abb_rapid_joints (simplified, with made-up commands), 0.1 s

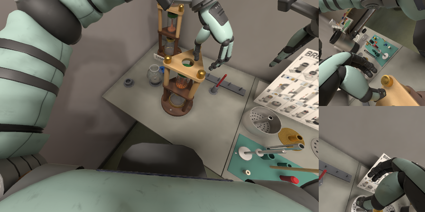R joints 149 91 -120 132 -132 114 -108, 410 -313 1111, 0 0 -100, 65 -76 0, 45, tips 12 11 104, 20 68 105, 6 68 105. L joints 105 28 -58 85 150 -94 -13, 383 -103 1115, 0 1 -100, 55 83 0, 35, tips 13 -16 104, 20 -63 106, 5 -63 105. Torso joints 221. Base. Head 4 55. Camera 140 3 1322, 43 4 -90, 7 -100 -1
T_ROB_R: MoveAbsJ [149.2,91.1,-120.4,132.3,-131.6,113.8,-107.8], v10, fine, tool0;
T_ROB_R: g_MoveTo 44.9;
T_ROB_R: Set_thumb [12.4,10.6,104.2];
T_ROB_R: Set_index [19.9,67.9,105.1];
T_ROB_R: Set_middle [5.6,68.3,105.0];
T_ROB_L: MoveAbsJ [105.0,28.2,-58.2,85.4,150.2,-94.0,-12.5], v10, fine, tool0;
T_ROB_L: g_MoveTo 34.8;
T_ROB_L: Set_thumb [12.6,-15.6,104.3];
T_ROB_L: Set_index [20.1,-62.9,105.6];
T_ROB_L: Set_middle [5.5,-63.0,105.1];
Set_torso [220.9];
Set_base [0.0,0.0,0.0];
Set_head [3.8,55.4];

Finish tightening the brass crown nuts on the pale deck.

T_ROB_R: g_MoveTo 45.3;
T_ROB_R: Set_thumb [12.4,10.8,104.1];
T_ROB_R: Set_index [19.9,68.5,105.0];
T_ROB_R: Set_middle [5.6,68.8,105.2];
T_ROB_L: MoveAbsJ [105.4,30.6,-58.9,87.4,145.2,-88.9,-7.2], v100, fine, tool0;
T_ROB_L: Set_thumb [12.9,-15.9,104.3];
T_ROB_L: Set_middle [5.5,-62.9,105.2];
